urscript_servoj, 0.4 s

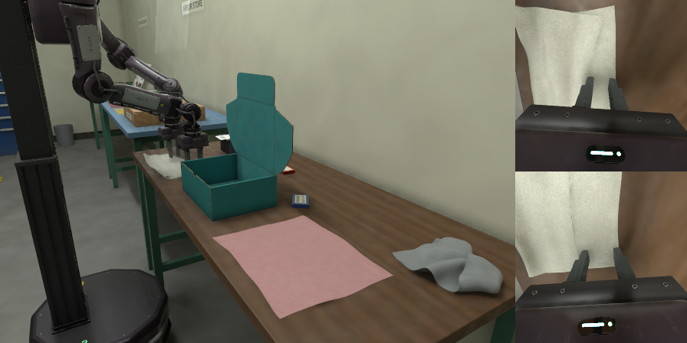R joints -2 -8 -18 74 29 -72 72, 403 -89 23, 0 0 -100, 99 14 0, 39. L joints 37 24 -80 73 -58 -39 41, 378 93 25, 0 0 -100, 99 14 0, 24. Torso joints 945. Base. Camera -10 -1341 446, 46 83 -33, 87 -49 0
servoj([-0.0399, -0.1454, -0.3181, 1.2965, 0.5103, -1.2613, 1.2569]) # right
rq_move(165) # right
servoj([0.6504, 0.4252, -1.3961, 1.2826, -1.0037, -0.6866, 0.7118]) # left
rq_move(200) # left
set_torso([0.945])
set_base([0.000, 0.000, 0.0000])

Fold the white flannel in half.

servoj([-0.0337, -0.1536, -0.3075, 1.2718, 0.5016, -1.2438, 1.2572]) # right
servoj([0.6455, 0.4191, -1.4039, 1.2628, -0.9800, -0.6809, 0.6945]) # left
set_base([0.000, 0.000, 0.0003])
